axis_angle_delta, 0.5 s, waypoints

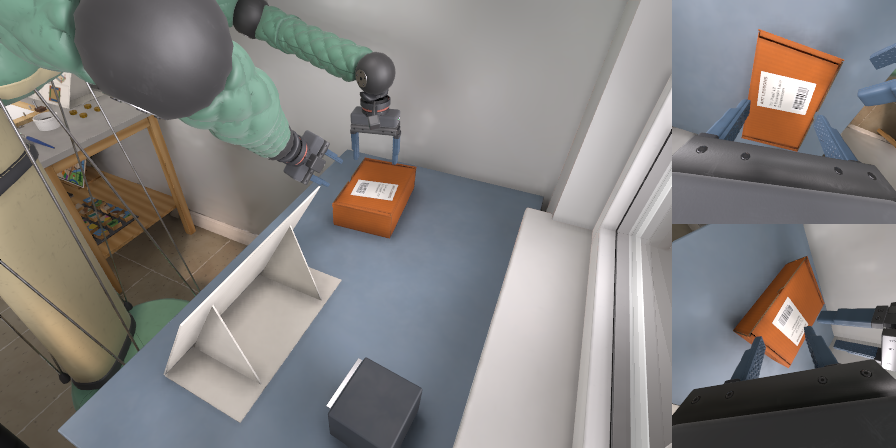R 694 22 168, 56 45 -69, 55 43 72, 56. L 810 57 183, 3 -1 -100, -93 37 -3, 90. Base. Camera 695 -821 700, 1 77 -64, 100 -4 -4

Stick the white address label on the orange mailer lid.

right position: -3.5 0.9 6.3; rotation: -0.15 -0.81 -0.57 0.2; gripper: 9.1
left position: 1.0 1.6 5.0; rotation: -0.02 0.97 -0.26 0.2
base: 0.0 0.0 0.0
